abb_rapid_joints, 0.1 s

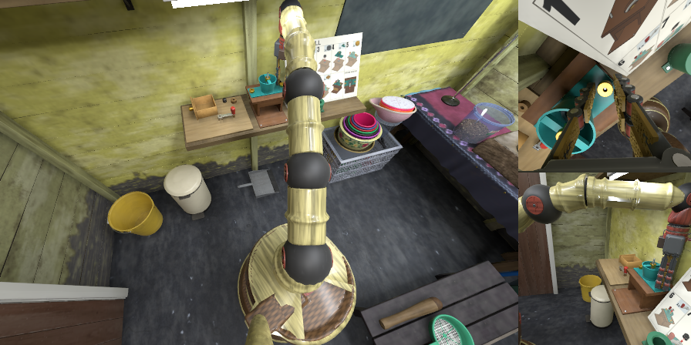R joints 34 54 2 34 0 90 -155, 706 -447 921, 0 0 -100, -86 -52 0, 30. Torso joints 6. Base. Camera 37 147 1485, 44 -30 -84, -56 -83 0
MoveAbsJ [33.6,53.9,1.7,34.1,0.3,89.6,-154.7], vmax, fine, tool0;
g_MoveTo 29.8;
Set_torso [6.4];
Set_base [0.0,0.0,0.0];

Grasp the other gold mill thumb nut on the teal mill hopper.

MoveAbsJ [33.6,53.5,1.9,34.6,0.3,89.3,-164.4], vmax, fine, tool0;
g_MoveTo 15.9;
Set_base [-0.2,0.0,0.0];
